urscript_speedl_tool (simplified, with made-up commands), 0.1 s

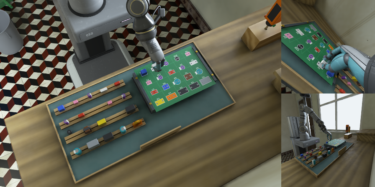R 54 723 406, 0 100 0, 45 0 -89, 5, tips 12 29 104, 20 47 106, 5 48 105. Base. Camera 796, 0 92 38, 100 -1 0

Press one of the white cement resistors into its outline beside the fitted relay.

speedl(in_tool([0.000, -0.003, 0.011, 0.00, 0.00, 0.00]), a=5)
rq_move(255)
set_thumb([0.000, 0.000, 0.000])
set_index([0.000, 0.000, 0.000])
set_middle([0.000, 0.000, 0.000])
set_base([0.000, 0.000, 0.00])
